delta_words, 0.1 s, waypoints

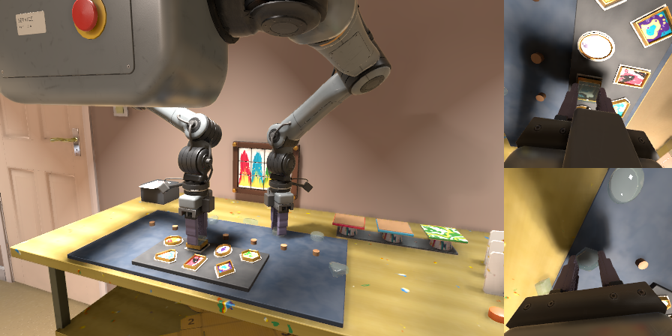R 90 356 832, 0 100 0, 33 0 -95, 37. L -141 332 709, 0 100 0, -33 0 -94, 36. Base. Camera 387, 0 20 98, 100 -2 0

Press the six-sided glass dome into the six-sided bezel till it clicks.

R up 1 tipaway 0 close 10 L down 6 tipaway 0 close 10 B500500500
